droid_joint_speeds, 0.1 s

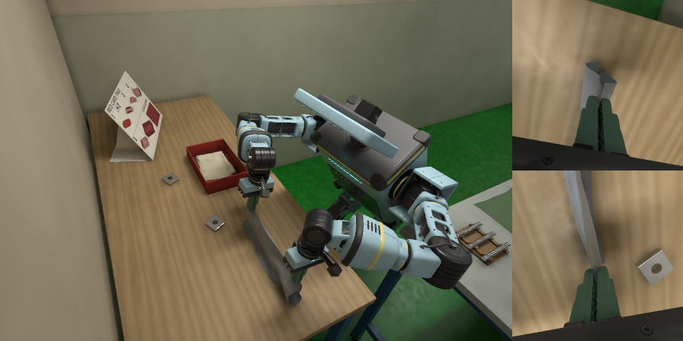R joints 134 21 -81 91 91 -100 -14, 554 -73 915, 12 -1 -99, 99 -11 12, 2. L joints 142 40 -95 90 -82 91 -46, 592 225 914, 12 -1 -99, 99 -11 12, 3. Torso joints 269. Base. Camera 993 531 1688, -46 -62 -63, -83 55 6

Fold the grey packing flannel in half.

[-0.07, 0.18, -0.08, 0.66, -0.34, 0.15, 0.43, 0.98, -0.07, 0.33, -0.02, 0.71, -0.34, -0.35, 0.39, 0.98, 0.000, 0.000, 0.000, 0.00]
